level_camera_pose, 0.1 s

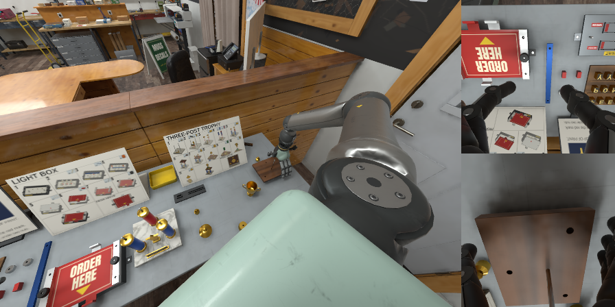R 281 738 560, 0 100 -1, 43 -1 -90, 126, tips 0 -86 139, 23 86 140, 0 84 141, -23 83 141. L -676 520 -40, 0 100 0, -94 0 -34, 55, tips 0 37 144, 23 -102 129, 0 -36 147, -23 -97 134. Base. Camera 783, 0 75 66, 100 0 0
R570685390500600499543499410126t500500500i500500500m500500500r500500500 L331630240500600500406500466055t500500500i500500500m500500500r500500500 B500500500

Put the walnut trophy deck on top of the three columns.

R570687390500600500543500410126t500504503i500495504m500496503r500494504 L331630240500600500406500466056i500501500r500496496
